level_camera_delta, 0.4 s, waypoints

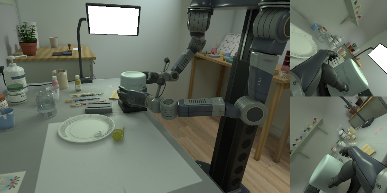R -19 307 1033, -48 0 -88, -88 0 48, 96, tips 16 -12 123, 21 106 124, 4 107 125, -12 107 121, -28 104 102. L -44 309 871, -20 0 98, 98 -1 20, 96, tips 15 12 122, 21 -105 124, 4 -107 125, -13 -106 121, -28 -104 102. Base. Camera 1196, 2 37 93, 100 -5 0

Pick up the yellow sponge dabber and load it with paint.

R499464514526507509475t500517501i500482502m500485501r500485500l501488507 L526493448498494503500t500501500i500500500m500500500r500500500l500500500 B500500500
